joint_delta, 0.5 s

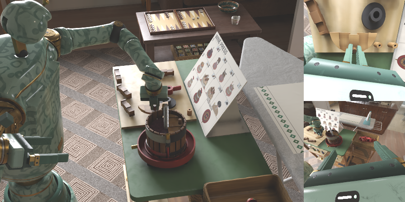R joints 9 56 78 136 -105 121 -52, 298 -378 451, 77 51 -38, 61 -75 26, 110. L joints 89 47 -97 103 -147 113 114, 482 293 82, -1 31 -95, 100 5 0, 12. Torso joints 281. Base. Camera 636 -1128 1172, -9 80 -60, 100 10 -3

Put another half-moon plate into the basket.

L596539484583519518340488
